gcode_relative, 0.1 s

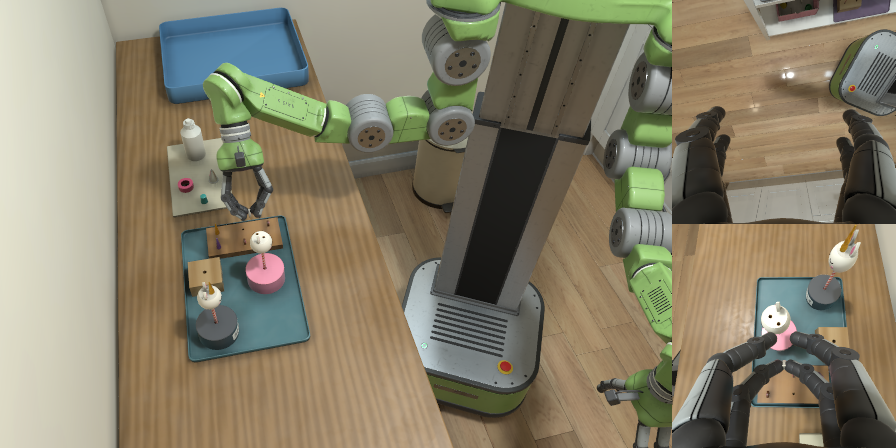R 385 -536 175, 47 28 -84, 51 -86 0, 13, tips 19 -15 146, 18 15 146, -18 7 146, -18 -8 146. L 561 258 41, 3 -4 -100, -94 -34 -1, 126, tips 18 74 147, 18 -74 147, -18 -74 147, -18 74 147. Base. Camera 1130 -122 1106, -62 -19 -76, -29 96 0

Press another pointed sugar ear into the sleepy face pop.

T1 G91 G1 X7.9 Y6.3 Z4.7 A0.0 B0.0 C0.0 S13.5
